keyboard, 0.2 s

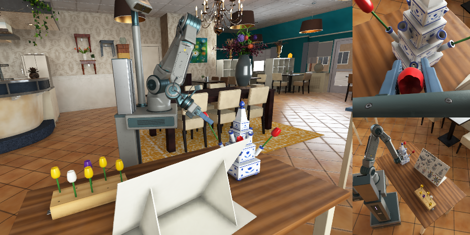R 149 247 883, 76 63 -15, -7 -15 -99, 28. Base. Camera 487, -1 24 97, 100 4 0

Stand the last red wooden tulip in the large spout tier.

> d2 f5 s1 l1 x8
